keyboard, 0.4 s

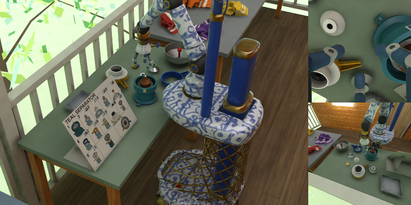R -55 1340 1969, 0 100 1, -19 1 -98, 50, tips 0 -33 146, 28 17 146, -29 17 146. Base. Camera 2242, 0 64 77, 100 -1 0

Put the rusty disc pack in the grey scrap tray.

> d9 r37 s77
